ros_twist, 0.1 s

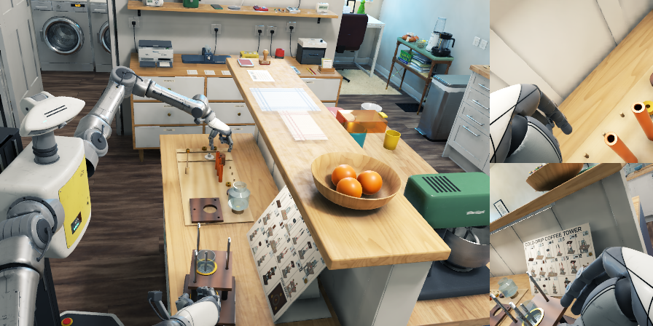R 524 -359 1091, -28 82 -50, 95 33 0, 19, tips 16 33 134, 25 69 135, 6 68 135, -11 69 131. L 535 679 927, 1 1 -100, -100 5 -1, 41, tips 12 -11 134, 16 -90 135, 7 -47 80, -11 -44 71. Base. Camera 591 -1080 1888, 3 86 -50, 100 1 8

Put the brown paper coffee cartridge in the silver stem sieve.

right_twist: {linear: {x: 0.001, y: 0.004, z: 0.001}, angular: {x: 0.00, y: 0.00, z: 0.00}}
right_gripper: {position: 0.019}
right_thumb: {thumb_x: 0.000, thumb_y: 0.000, thumb_z: 0.000}
right_index: {index_x: 0.000, index_y: 0.000, index_z: 0.000}
right_middle: {middle_x: 0.000, middle_y: 0.000, middle_z: 0.000}
right_ring: {ring_x: 0.000, ring_y: 0.000, ring_z: 0.000}
left_twist: {linear: {x: -0.001, y: 0.157, z: -0.103}, angular: {x: -0.03, y: 0.00, z: 0.13}}
left_gripper: {position: 0.041}
left_thumb: {thumb_x: 0.000, thumb_y: 0.000, thumb_z: 0.000}
left_index: {index_x: 0.000, index_y: 0.000, index_z: 0.000}
left_middle: {middle_x: 0.000, middle_y: 0.000, middle_z: 0.000}
left_ring: {ring_x: 0.000, ring_y: 0.000, ring_z: 0.000}
cmd_vel: {linear: {x: 0.000, y: 0.000}, angular: {z: 0.00}}
